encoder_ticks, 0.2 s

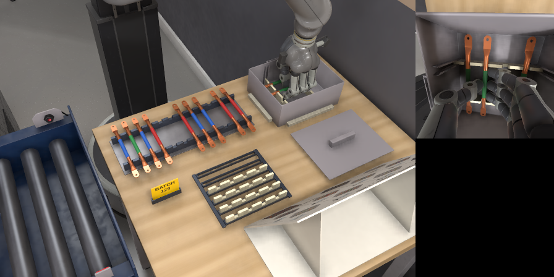R joints -7 57 34 98 -51 50 48, 499 304 872, -12 0 -99, 99 -2 -12, 6, tips 0 -15 175, 30 14 178, 0 14 178, -30 14 177. Torso joints 863. Base. Camera 1222 -352 1714, -58 30 -75, 47 88 -1
1968,2698,2435,3166,1469,2618,2589,6,0,-15,175,30,14,178,0,14,178,-30,14,177,863,0,0,2048

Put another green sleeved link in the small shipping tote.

1967,2698,2435,3166,1469,2619,2589,8,0,-16,175,30,16,178,0,15,178,-30,15,177,863,0,0,2048
